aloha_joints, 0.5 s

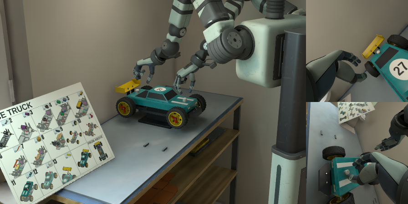R joints 123 -11 57 110 22 13 -34, 350 166 165, 0 1 -100, 43 90 1, 26, tips 12 20 104, 20 59 106, 6 58 105, -8 34 55. L joints 147 0 -4 137 18 36 26, 462 297 213, 20 10 -98, -89 -40 -22, 33, tips 13 -17 104, 20 -62 105, 5 -62 105, -8 -34 56. Torso joints 780. Base. Camera -1040 1280 772, 77 -53 -35, -57 -82 -1
[2.567, -0.009, -0.069, 2.389, 0.315, 0.621, 0.460, 0.41, 0.013, -0.017, 0.104, 0.020, -0.062, 0.105, 0.005, -0.062, 0.105, -0.008, -0.034, 0.056, 2.140, -0.199, 0.993, 1.923, 0.381, 0.233, -0.594, 0.32, 0.012, 0.020, 0.104, 0.020, 0.059, 0.106, 0.006, 0.058, 0.105, -0.008, 0.034, 0.055, 0.780, 0.000, 0.000, 0.000]

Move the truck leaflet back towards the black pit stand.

[2.568, 0.011, -0.081, 2.389, 0.302, 0.628, 0.435, 0.42, 0.013, -0.016, 0.104, 0.020, -0.063, 0.105, 0.005, -0.063, 0.105, -0.008, -0.034, 0.056, 2.141, -0.212, 0.999, 1.914, 0.390, 0.230, -0.585, 0.33, 0.012, 0.020, 0.104, 0.021, 0.058, 0.106, 0.006, 0.058, 0.105, -0.008, 0.034, 0.054, 0.780, -0.004, 0.015, 0.041]
